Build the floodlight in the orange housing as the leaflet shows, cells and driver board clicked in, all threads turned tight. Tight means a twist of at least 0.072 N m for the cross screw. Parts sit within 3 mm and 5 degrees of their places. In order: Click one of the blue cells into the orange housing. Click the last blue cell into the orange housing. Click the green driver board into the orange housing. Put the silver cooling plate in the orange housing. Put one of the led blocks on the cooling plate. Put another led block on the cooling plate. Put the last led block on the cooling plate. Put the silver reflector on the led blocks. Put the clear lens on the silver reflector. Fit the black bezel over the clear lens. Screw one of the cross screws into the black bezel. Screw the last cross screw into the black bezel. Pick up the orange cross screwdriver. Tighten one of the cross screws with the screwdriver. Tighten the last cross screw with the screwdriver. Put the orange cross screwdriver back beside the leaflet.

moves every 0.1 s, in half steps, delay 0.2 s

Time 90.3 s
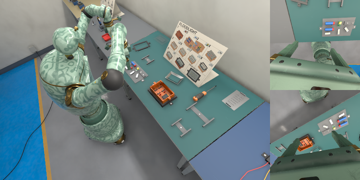C554 R460653414501600501471499596110e458607341 L431658484499600500529501404110e381618534

hold
R497494499 L497494499
R497484499e493484499 L497484499e491478496
R496470500e488470499 L496470497e485458492
R495456498501500497500e486460499 L495456498501500497500e484448491
R496450497e481454499 L496448500e483444489
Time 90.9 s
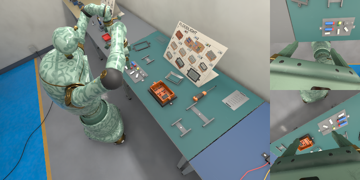C554 R460651414500600501471499596110e457605341 L431656484499600500529501404110e381616533

R497450499e482454501 L497450499e486446487
R500456500e485458501 L500456500e490450490
R500458500e485456501 L500458500e491452491
R497456499e485454501 L499456498e490450490
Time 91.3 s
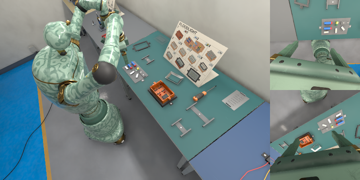C554 R460640414501600501471499596110e453595341 L430645483500600501529501404110e377604531

R497456499e485456501 L499456498e490450490
R500458500e488458502 L500458500e491454491
R500460500e488458502 L500460500e492456493
R500460500e488458502 L500460500e493454490
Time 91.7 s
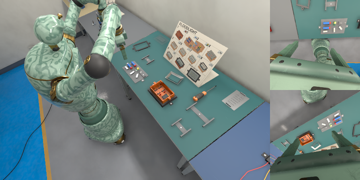C554 R459630414501600501471500596110e450586342 L430635483500600501529501404110e375593528

R500460500e488460502 L500458500e493454490
R500462500e489460501 L500460500e494456492
R500462500e489458501 L500462500e494454492
R500464500501500502500e490460503 L500464500500500500500e494454492
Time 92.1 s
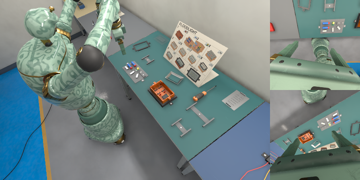C554 R460622414501600501471500596110e447576342 L430626483500600501529501404110e373583526

R500474500e495468503 L500474500e497462495
R503488501500500500500 L503488501e498478496
hold
hold
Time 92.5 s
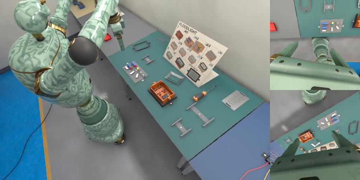C554 R460615414501600501471499596110e445568343 L430620483500600501529501404110e372573525

L500496500500500500500
L497496499
hold
hold
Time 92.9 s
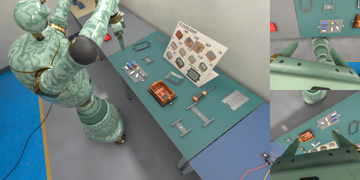C554 R460615414501600501471499596110e445568343 L431620484499600501529501404110e372572525

R496500502502500504500
R491504505506502506500
R489506508510504510500e505508488
R482508512515504515500e506510486
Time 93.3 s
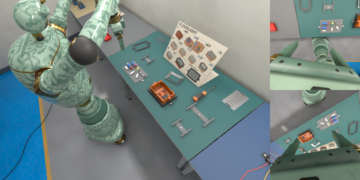C554 R460616414499600502472498596110e445568343 L431620484500600501529501404110e372572525

R477508517519506519500e508518477
R473508521525510525500e510522476
R470504525528514531500e512528471
R467498527531518536500e513536466
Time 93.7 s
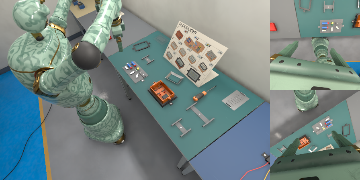C554 R456618418487598515477483596110e447571340 L431620484500600500529501404110e372572525

R464488531533522541500e512538464
R465478532536526546500e511542462
R471468531537532553500e509548454
R479454529539538561500e507548453
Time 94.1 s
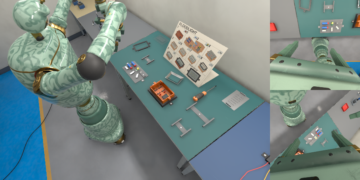C554 R449617423468587537496460592110e449578333 L431620484500600500529501404110e372572525

R494442526539544568500e502550449
R510434519535548574500e498554446
R533428512535552581500e496560446
R556428499531556588500e489558442
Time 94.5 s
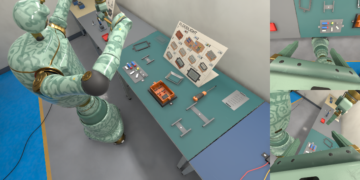C554 R446606430451548573548445569110e451587323 L431620484500600500529501404110e372572525

R580438484528558594500e483556439
R601452468525558598500e478552442
R619474452522560604500e472554440
R631502434519560608500e465546439
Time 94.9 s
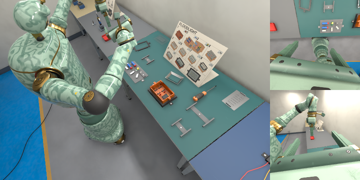C554 R460593429472501596595485528110e448599311 L431620484500600501529501404110e372572525

R631536418516560610500e462544441
R620566406511558610500
R603596397510556612500
R583620388508556612500
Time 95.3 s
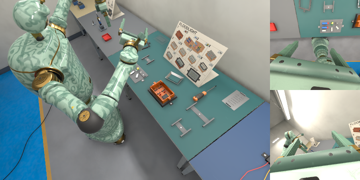C554 R488596414524486596579560489110e441608299 L431620484500600500529501404110e372572525

R553640383505554611500e446524450
R521648382502552606500e447518456
R493652377496552602500e445506457
R470642373491554593500e444500460
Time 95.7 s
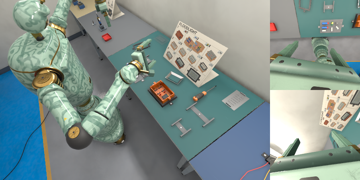C554 R503624389560519578500597477110e431614287 L431620484500600500529501404110e372572525

R451626372487554586500e447494465
R436606377484550577500e453486471
R422590385482546569500e453486475
R415574393481542562500
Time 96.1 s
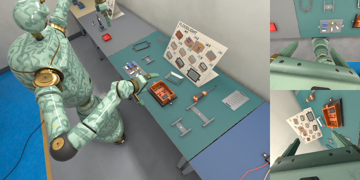C554 R495653361558564551432572487110e419615278 L431620484499600500529501404110e372572525

R411560402479538559500
R410544412480534552500
R414530421479530545500
R420520432480524538500
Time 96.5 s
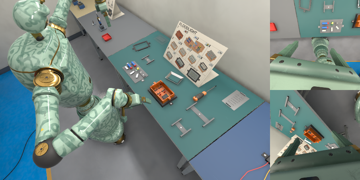C554 R477668339535590526406535505110e409611273 L431620484500600501529501404110e372572525

R428512441481520533500
R438506452484516529500
R449502459485514524500
R461500469489510517500e491484500
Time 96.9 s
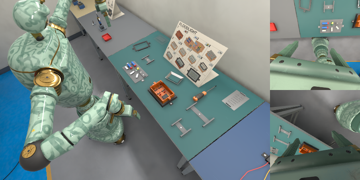C554 R460671325512599509402511519110e402607271 L431620484500600501529501404110e372572525

R473498478491508514500
R482500487
R493500495497502504500
R496500497
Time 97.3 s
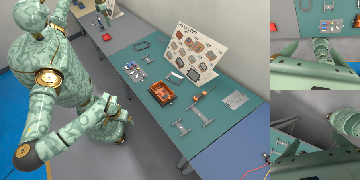C554 R452671319501600501403501526110e399604270 L431620484500600501529501404110e372572525

hold
hold
hold
B501498502
B503492505
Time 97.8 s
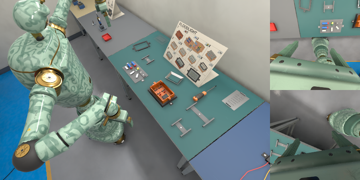C554 R452672319500600500404500526110e399604270 L431620484500600501529501404110e372572525

B506484510
B510477515
B513470520
B515464525
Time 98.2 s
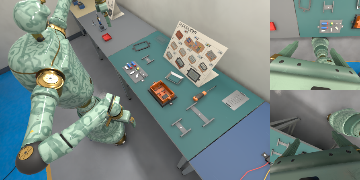C554 R455671318500600500403500525110e404604268 L431620482500600500530500405110e372572522

B518458529
B521452532
B523447535
B524444538
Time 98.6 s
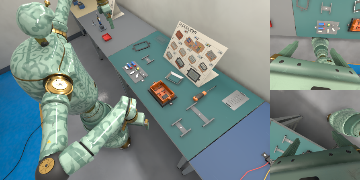C554 R475671312500600500401500516110e424604260 L437620474500600500538500408110e374572511

B526440541
B528438542
L500500500 B529436543
B529435544
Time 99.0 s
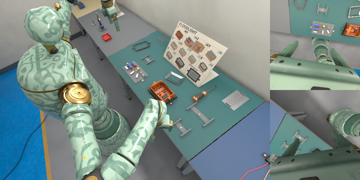C554 R499672308500600500400500506110e457604249 L444620465500600500548501412110e379572493

B528436544
B527437543
B527438542
B526441539
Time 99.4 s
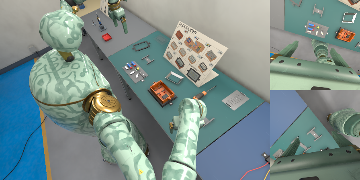C554 R534672306500600500400500491110e497604243 L457620453499600500560501420110e386572474

B525445537
B523449535
B520454531
B517460527
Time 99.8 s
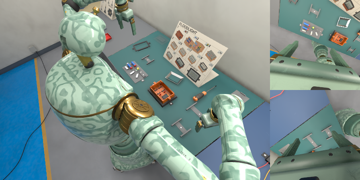C554 R563672308500600500402500479110e534604241 L468620445499600500569501428110e396572457

B514466522
B511473518
B508480514
B505487509
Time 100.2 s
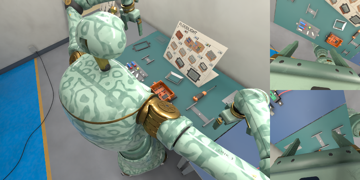C554 R579672311500600500404500473110e559604242 L476620441499600500574501433110e404572446

hold
hold
hold
hold
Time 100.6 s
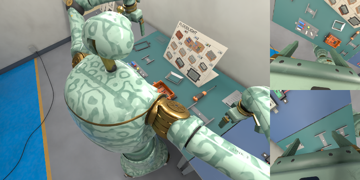C554 R586672312499600500405500470110e568604243 L478620439499600500576501435110e406572442

hold
hold
hold
L491524509500516500460
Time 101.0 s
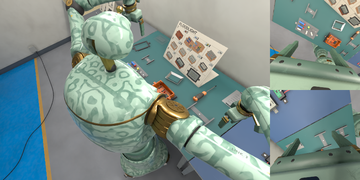C554 R586672312500600500405500470110e568604243 L478620439499600500576501435110e406572442

L485550519500534500460
L479574529500550500460
L475588534500560500460
L473596535502564499500
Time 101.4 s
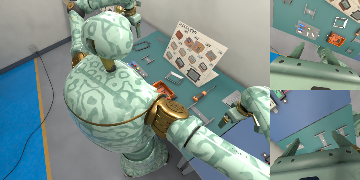C554 R585672312500600500405500470110e568604243 L476627442499600500564501423068e405577444

L474596537502566499500
L474596537500566500500
L474596537500564500500
L474596537502566499500
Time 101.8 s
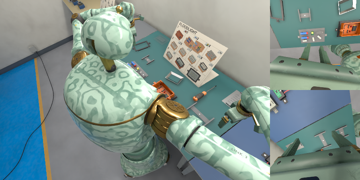C554 R585672312500600500405500470110e568604243 L471646449500600500525500403030e399593449

L474596537502568499500
L472596537502566499500
L474596537502564499500
L474596537502566499500
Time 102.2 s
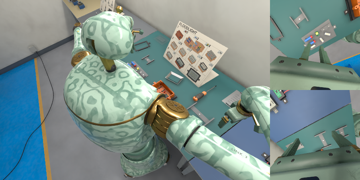C554 R585672312500600500405500470110e568604243 L465670458500600499469499405030e394607449

L474598537502566499500
L477596533502560499500e498532496
L481588528502550499500
L489572517502532499500
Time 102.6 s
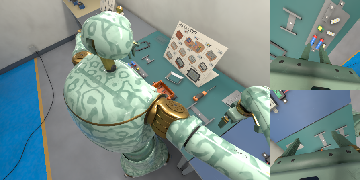C554 R585672312500600500405500470110e568604243 L459692466499600499428499431030e392617448

L495556507502514499500
L499530503
hold
hold
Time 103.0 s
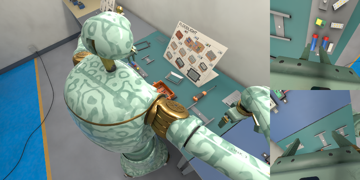C554 R585672313500600500405500470110e568604243 L456707469499600499415499447030e393623447

hold
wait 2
L507510496
L513522495
L509528495
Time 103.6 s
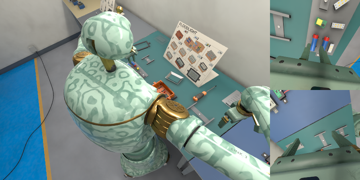C554 R585672312500600500405500470110e568604243 L457707469500600500415500447030e393624447

L504528498
L500518500
hold
hold
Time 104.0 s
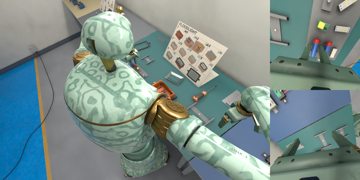C554 R585672313500600500405500470110e568604243 L458713468500600500415500447030e396627448

L500498500500500500470
hold
hold
hold
hold
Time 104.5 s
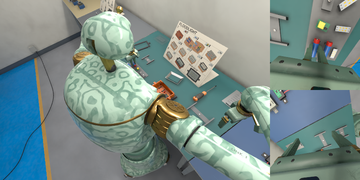C554 R585672312500600500405500470110e568604243 L458713468500600500415500447017e397627448

hold
L499476498
L501450497
L507428487
L514420472
L527436449
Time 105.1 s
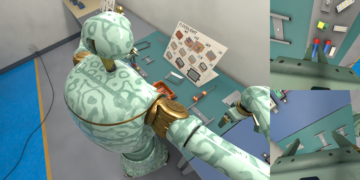C554 R585672313500600500405500470110e568604243 L458708468500600500415500447017e395625448

L541460428
L549482417
L549496414e542498511
L550500412
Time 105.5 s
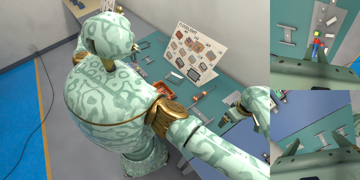C554 R585672312500600500405500470110e568604243 L464695458500600501415500447017e395620448

L551498413
L549500414
L549500414
L548500413
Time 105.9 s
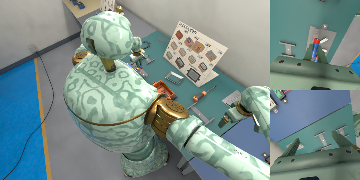C554 R585672312500600500405500470110e568604243 L475694439500600500415500447017e407621451

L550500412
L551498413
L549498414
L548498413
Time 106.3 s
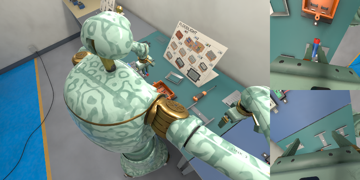C554 R585672312500600500405500470110e568604243 L486694420500600500415500447017e424623451

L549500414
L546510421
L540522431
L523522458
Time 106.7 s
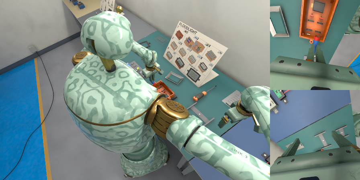C554 R585672312500600500405500470110e568604243 L497694401500600500415500447000e444624447

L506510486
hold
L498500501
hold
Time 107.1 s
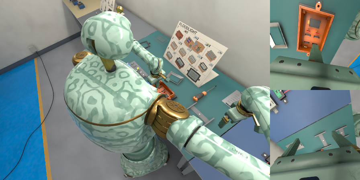C554 R585672312500600500405500470110e568604243 L503698391500600500415500447000e453627442

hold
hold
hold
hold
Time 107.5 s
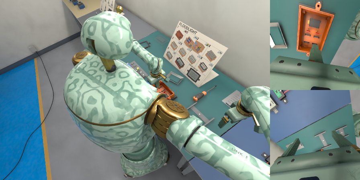C554 R585672312500600500405500470110e568604243 L503698391500600500415500447000e453627442

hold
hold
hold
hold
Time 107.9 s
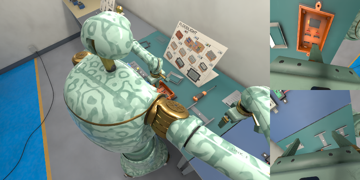C554 R585672312500600500405500470110e568604243 L503698392500600500415500447000e453627442

L496486505500518500530
L490478510500538500500
L484484517500562500500
L481494524501580502500
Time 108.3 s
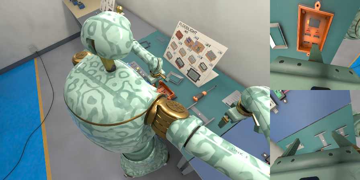C554 R585672312500600500405500470110e568604243 L503697392500600500412500452009e453626442

L477498526501590502500
L477500526500592500500
L478500527500590500500
L478500527500590500500
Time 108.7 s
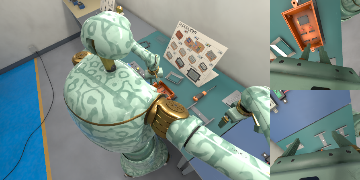C554 R585672312500600500405500470110e568604243 L499695397500600500400500506030e447626445

L477500526500592500500
L478500527502592499500
L478500527502592499500
L477500526501592502500
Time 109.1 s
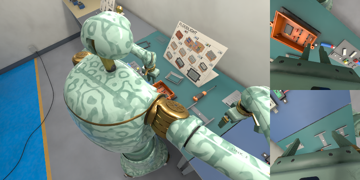C554 R585672312500600500405500470110e568604243 L495695402500600499421500562030e438629447

L477500526501592502500e462512505
L478500527500592500500e460514501
L478502527500592500500
L477508526500588500500
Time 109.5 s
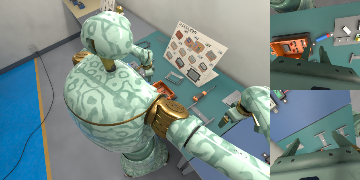C554 R585672312500600500405500470110e568604243 L489695408500600500488500599030e430631449

L482530521500576500500
L486554517500560500500
L492560511500534500500
L496550505502512499500
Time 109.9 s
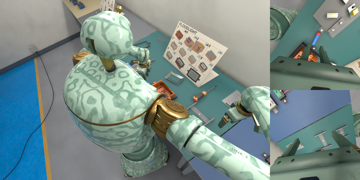C554 R585672312500600500405500470110e568604243 L485697414500600500545500589030e422634448

L498528501
L500508500
hold
hold
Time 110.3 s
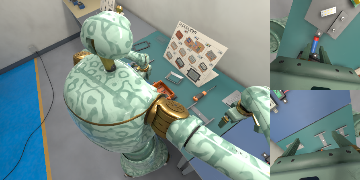C554 R585672312500600500405500470110e568604243 L484709415500600500564500577030e420640446

L500512496
L499526494
L498530496
L500526500
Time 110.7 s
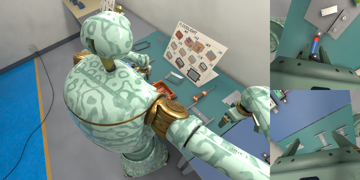C554 R585672312500600500405500470110e568603243 L484711415500600500563500577030e420641446

L499514498
hold
hold
L500500500500500500470
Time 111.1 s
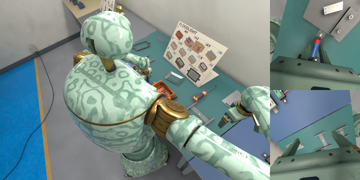C554 R585672312500600500405500470110e568604243 L484715415500600500563500577030e420644444

hold
hold
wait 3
L500474500
L500444500498498501500
